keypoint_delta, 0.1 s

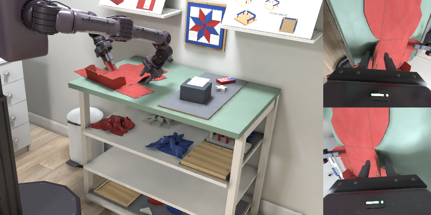R -61 699 1848, -45 79 42, 57 61 -55, 40. L -259 696 2034, 45 79 -42, 58 -61 -53, 40. Base. Camera 730, 2 42 91, 100 -4 0

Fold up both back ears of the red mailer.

R499500500501501500501500500 L500500500500501500500501500 B500500500
